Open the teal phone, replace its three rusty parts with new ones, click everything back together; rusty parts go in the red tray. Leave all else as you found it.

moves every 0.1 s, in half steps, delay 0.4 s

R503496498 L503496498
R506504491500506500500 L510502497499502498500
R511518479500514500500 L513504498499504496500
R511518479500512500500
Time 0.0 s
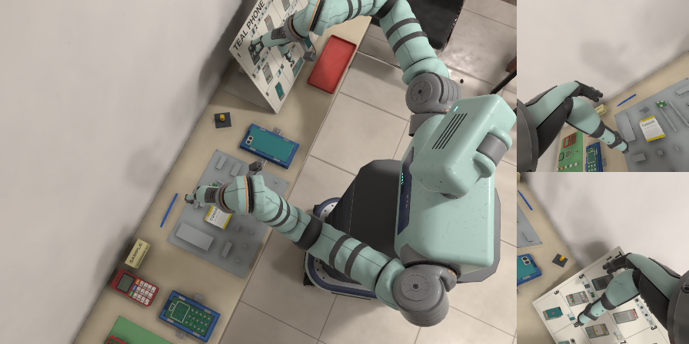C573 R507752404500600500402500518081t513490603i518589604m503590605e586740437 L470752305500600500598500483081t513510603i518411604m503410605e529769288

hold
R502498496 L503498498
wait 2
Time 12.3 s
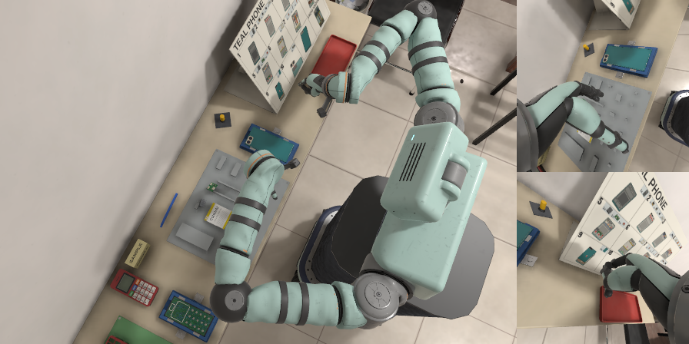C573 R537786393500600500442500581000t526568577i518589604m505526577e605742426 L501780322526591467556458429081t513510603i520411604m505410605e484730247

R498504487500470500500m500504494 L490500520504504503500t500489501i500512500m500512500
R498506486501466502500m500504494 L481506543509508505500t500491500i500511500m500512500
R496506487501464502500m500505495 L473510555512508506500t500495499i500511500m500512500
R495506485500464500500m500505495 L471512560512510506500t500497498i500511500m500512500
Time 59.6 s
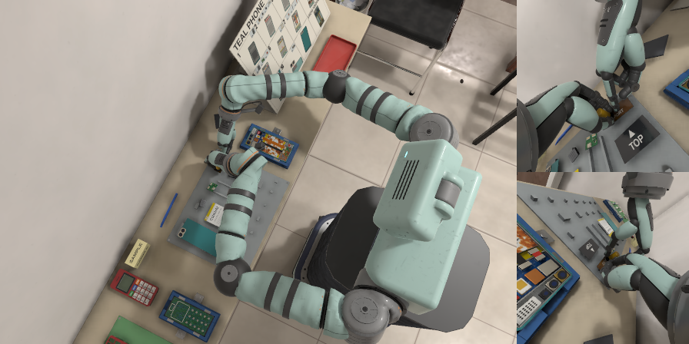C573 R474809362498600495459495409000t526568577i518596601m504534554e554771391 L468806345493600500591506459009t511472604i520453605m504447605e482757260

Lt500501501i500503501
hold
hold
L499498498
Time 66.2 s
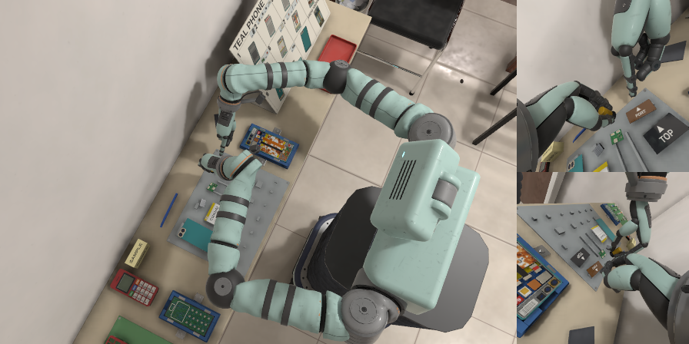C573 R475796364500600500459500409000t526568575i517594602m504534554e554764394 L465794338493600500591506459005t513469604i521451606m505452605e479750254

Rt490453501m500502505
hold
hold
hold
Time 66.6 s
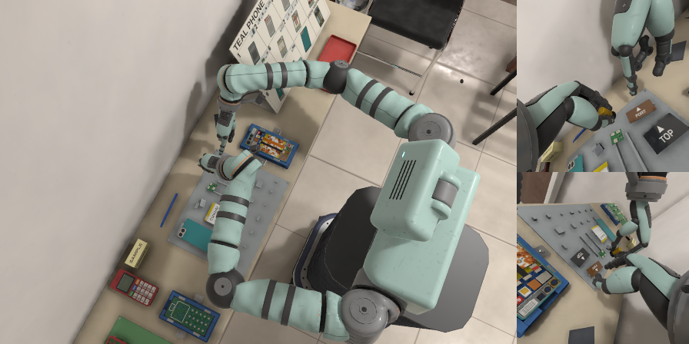C573 R475796364500600500459500409013t523537602i515591603m505534557e554764394 L465794338493600500591506459005t512470604i520451606m505452605e479750254

hold
Rt500499500
Rt500507500i500495501 L501494488
Rt500511497i499490497 L500486462
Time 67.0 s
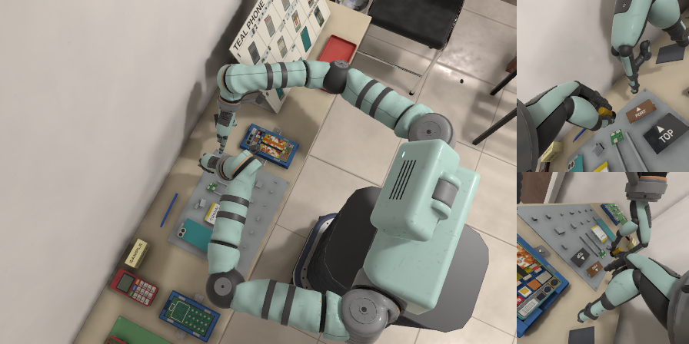C573 R475796364500600500459500409058t513491604i513588604m505536562e554764394 L465794338493600500591506459005t512470604i520451606m505452605e479750254

Rt500513494i499488492 L497480435499502498500
Ri500490488 L495480411
R505496497500504500500i500498494 L493482397501500497500t501483494i498512496m500506498
R514498498500514500500t496497492i500498495 L493484393500500496500t501481493m500507497
R521498499501524502500i500498497 L494484394i497513495
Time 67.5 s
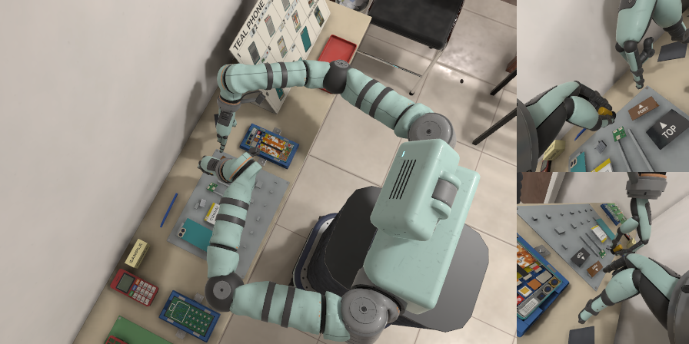C573 R475796364500600500459500409053t512494603i513582606m505536562e554764394 L465793335493600500591506459005t512470604i520451606m505452605e479749250

R529500500501532502500 L494482396498500496500i497512495
R533500500498534501500t499500494i500501500 L495482396t503481492e529472399
R533498500498536501500t500502499i501497499 L494484394498502496500
R532498498498536501500t500500499i500500499 L491482393
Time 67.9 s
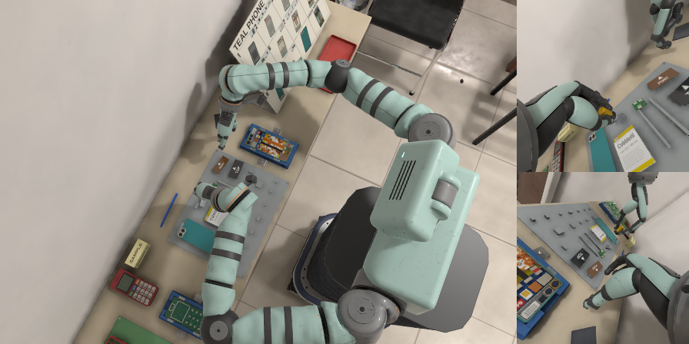C573 R476796364500600500454500411033t514509604i513573596m505536562e556764396 L463790314495600501591505458005t512469604i521452606m505452605e478747229

R532500498498536501500t500501500i500498500 L491482393
R532500498500534500500t500506499i500495500m500500498 L494484394498500496500
R532500498498534501500t500512498i501490498m500500497 L495482396
R532498498498536501500t500512498i501490497 L494484403499500498500
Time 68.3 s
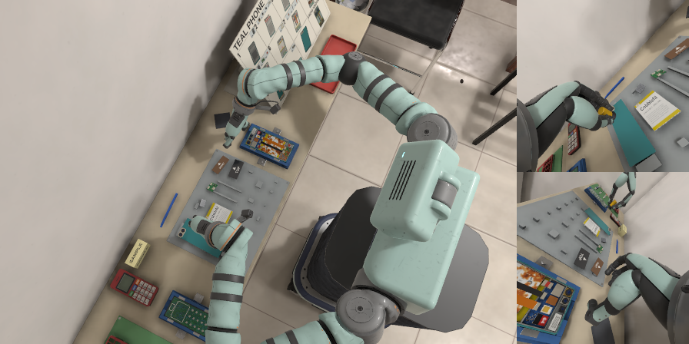C573 R482797364499600500433499426034t513507594i513571593m505536562e566766403 L461786291497600500590503457005t511469604i520452606m505452605e484741205

R533498500498536501500t500497498i500504499m500500502 L495486420499502498500
R531500501498536501500t500491499i499510502 L497488444
R530502499500536500500 L499492474
R532502498500536500500 Lt503483494
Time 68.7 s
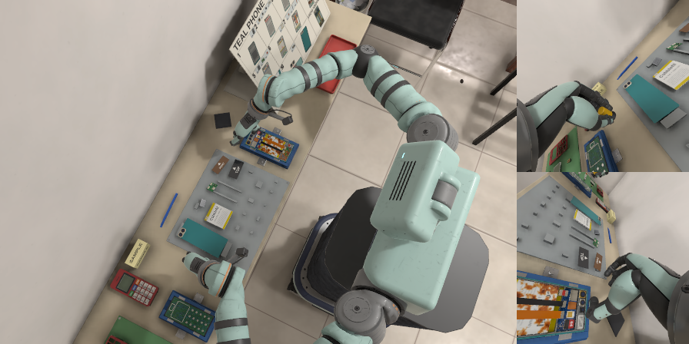C573 R489797363498600500416498446026t513512594i513565592m505536560e574765408 L458783268499600500590501457005t511469604i520452606m505452605e499732185

R533500500500536500500i500501500 L500498500t503487496i498510496m500505498
R533498500498536501500
R532498498498536501500 Lt503486495
R532498498500536500500
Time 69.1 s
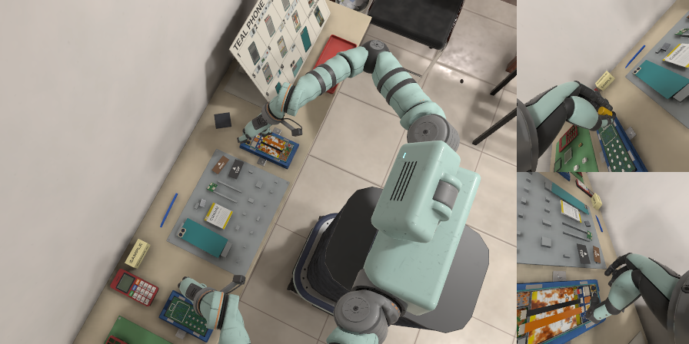C573 R496798363497600500404497472031t513510592i513570593m505536562e580764411 L457781255499600500590501456005t511469604i520452606m505452605e510726178

R530500497500536500500
R528502498498536501500
R524502499498536501500
R522502500500534500500 Lt503484494i497510496m500506497
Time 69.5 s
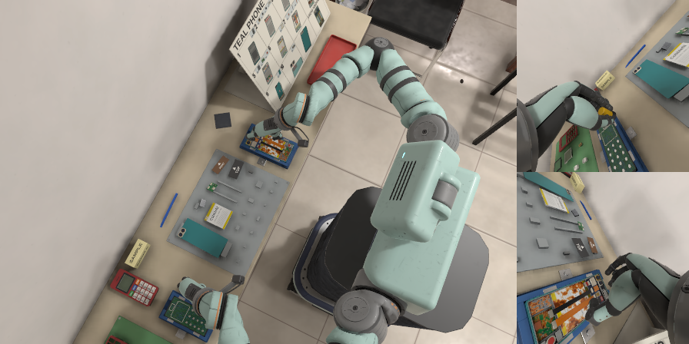C573 R502798362496600501400496499033t513508592i513571593m505536562e583763412 L457781255500600500590500456005t512470605i521453605m505452605e510726178

R521502499501532502500
R521508499500526500500 Li496511496
R519524498 Lt503483494
R517530498500504500500
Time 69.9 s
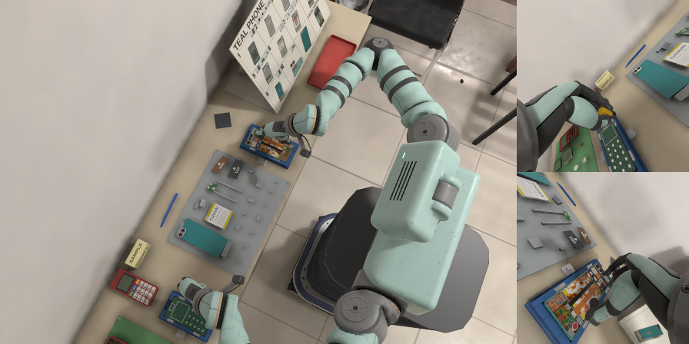C573 R508799362495600501404495527033t513508592i513571593m505536562e582763412 L457781255500600500590500456005t512470605i521453605m505452605e510726178

R511518499 Lt504483493i498512495
Lt504482493m500507497
hold
R503496501 Lt503482493i497512495
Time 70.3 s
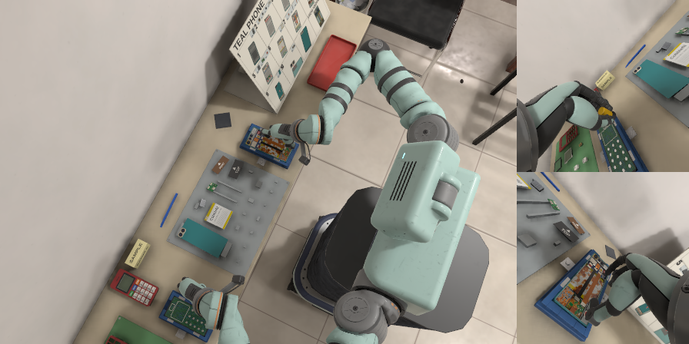C573 R512802362495600502410495543033t513508592i513571593m505536562e580764411 L457781255500600500590500456005t512470605i520452606m505452605e510726178

R503498501 Lt503481493i496513495
R498506501 Lt503481492i496513494
R496510502
hold
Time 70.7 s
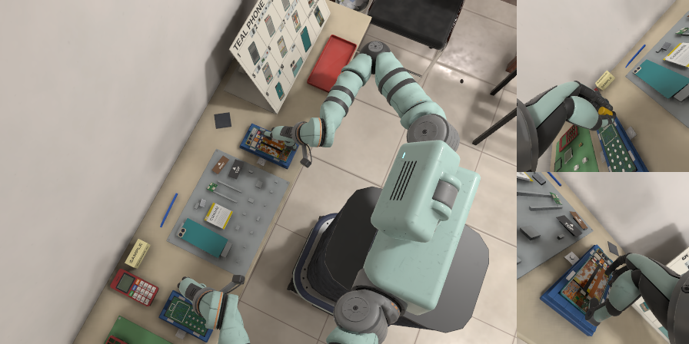C573 R513805362495600502410495544033t513508592i513571593m505536562e581766411 L457781255500600500590500456005t512470605i521452606m505452605e510726178

hold
R503498501
hold
R502500499
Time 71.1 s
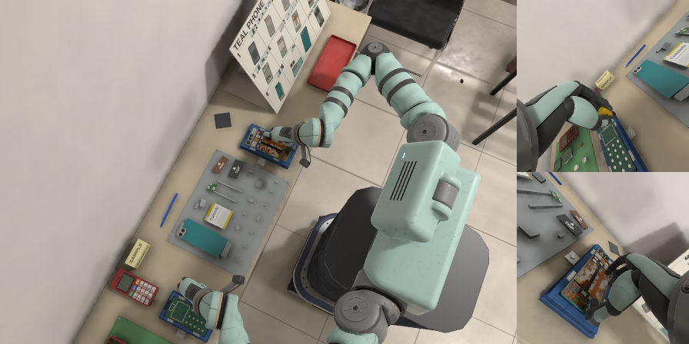C573 R513806362495600502410495544033t513508592i513571593m505536562e581767411 L457781255500600500590500456005t512470605i520452606m505452605e510726178

R502504499
R503508501
R503508501
R502506499
hold
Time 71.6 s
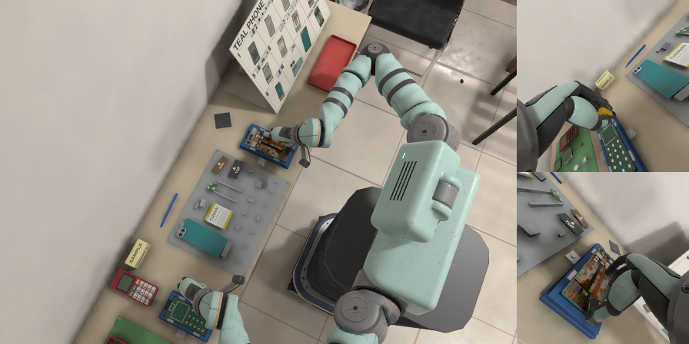C573 R513807362495600502410495544033t513508592i513571593m505536562e581767411 L457781255500600500590500456005t512470604i520452605m505452605e510726178

hold
R503500501i500500501
R501498502
R498496501
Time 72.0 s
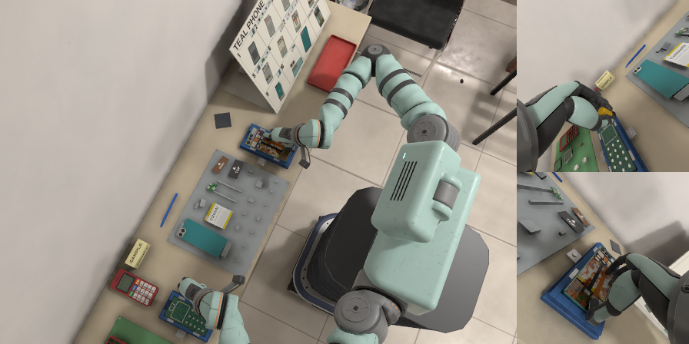C573 R513808362495600503410494544033t513508592i513571592m505536562e582768410 L457781255499600500590500456005t512470604i520452605m505452605e510726178

R495498503
R491498504
R488498508
R490498507t500502500
R494496505500500500500t500504500
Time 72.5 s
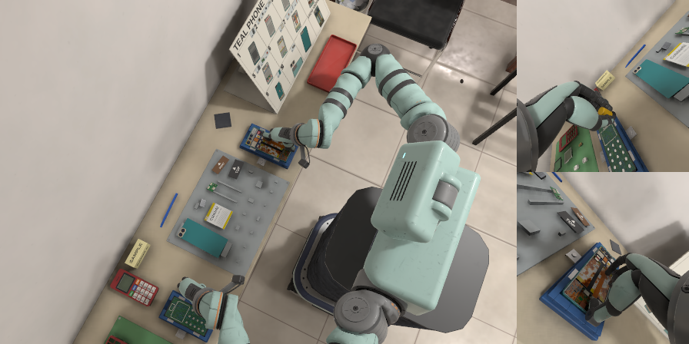C573 R512808362495600502410495544033t513508592i513570592m505536562e582768410 L457781255500600500590500456005t512470604i520452605m505452605e510726178

Rt499506500
R495496503t499507499
R495494503t499508498
R497492504
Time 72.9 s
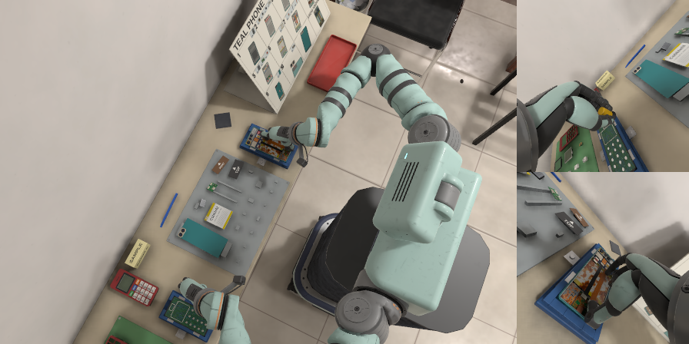C573 R511808363496600502410495544037t513504593i513570593m505536562e581768410 L457781255499600500590500456005t512470604i520452605m505452605e510726178

Rt500509497
R496492502t500509497
R504494498t500509496
R512496497
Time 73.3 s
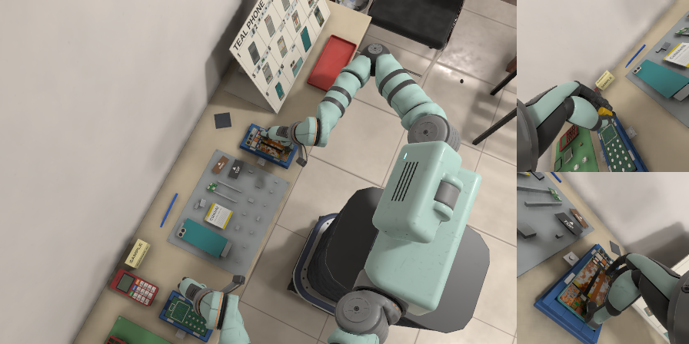C573 R511807363496600502410496543037t513504594i513570593m505536562e581767410 L457781255499600500590500456005t512470604i520452605m505452605e510726178

R510490497t499507496
R506482499
Rt499501499
R504494498t500495502
